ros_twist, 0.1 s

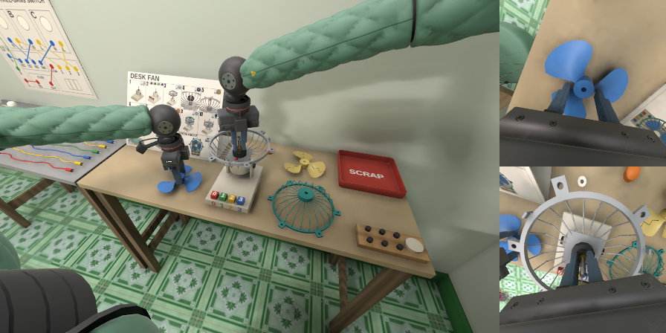R 617 255 143, 0 0 -100, 57 -82 0, 16. L 533 442 28, 0 0 -100, 90 43 0, 46. Camera 139 37 510, 71 27 -65, 36 -93 0

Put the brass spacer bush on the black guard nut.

right_twist: {linear: {x: -0.001, y: -0.001, z: -0.006}, angular: {x: 0.00, y: 0.00, z: 0.00}}
right_gripper: {position: 0.000}
left_twist: {linear: {x: 0.000, y: 0.000, z: 0.000}, angular: {x: 0.00, y: 0.00, z: 0.00}}
left_gripper: {position: 0.046}
